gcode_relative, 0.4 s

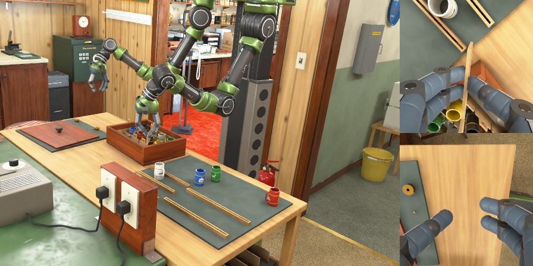R 555 -434 167, 0 0 -100, -96 -27 0, 30, tips 0 -24 146, 12 23 147, -12 23 147. L 613 239 155, -8 6 -99, 79 -61 -10, 0, tips 0 7 144, 12 -7 146, -12 -7 146. Base. Camera 1301 1477 675, -57 -75 -34, -81 58 9

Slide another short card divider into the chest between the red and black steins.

T1 G91 G1 X0.0 Y-0.3 Z-0.1 A0.0 B0.0 C0.0 S29.8
T2 G91 G1 X-12.0 Y-81.6 Z1.0 A0.2 B0.6 C-20.2 S0.0
